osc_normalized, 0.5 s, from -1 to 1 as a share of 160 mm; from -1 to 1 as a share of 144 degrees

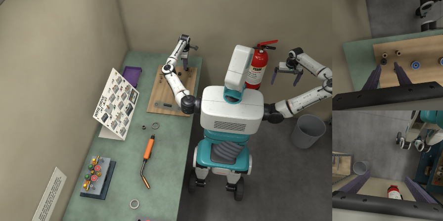R 382 -336 219, 0 0 -100, 0 100 0, 128. L 602 340 81, -1 -1 -100, -100 -1 1, 48. Base. Camera -872 111 1600, 55 16 -82, 18 -98 -7

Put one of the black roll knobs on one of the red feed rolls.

[0.000, 0.000, 0.000, 0.000, 0.000, 0.000, -1.00, 0.075, -0.042, -0.123, 0.000, 0.002, 0.001, 0.25, 0.000, 0.000, 0.000]
